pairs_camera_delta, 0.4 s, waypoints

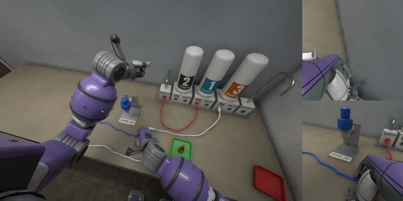R -75 201 593, -45 50 74, 15 -78 61, 15, tips 17 26 106, 17 68 108, 6 43 74, -10 40 66. L -11 -151 509, 83 -25 51, 51 -5 -86, 15, tips 17 -26 106, 17 -68 108, 6 -44 75, -10 -41 66. Base. Head 14 52. Camera 589, 0 -61 -79

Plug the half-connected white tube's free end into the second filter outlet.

R: position x=+19 y=-27 z=-13 rotation rx=+0.0 ry=-0.5 rz=-0.6 grip=+1 thumb thumb_x=+0 thumb_y=+0 thumb_z=+0 index index_x=+0 index_y=+0 index_z=+0 middle middle_x=+0 middle_y=+0 middle_z=+0 ring ring_x=+0 ring_y=+0 ring_z=+0 | L: position x=+0 y=+0 z=+0 grip=+1 thumb thumb_x=+0 thumb_y=+0 thumb_z=+0 middle middle_x=+0 middle_y=+0 middle_z=+0 ring ring_x=+0 ring_y=+0 ring_z=+1 | base forward=+0 left=+0 turn_left=+0.0 | head pan=-0.1 tilt=-0.2
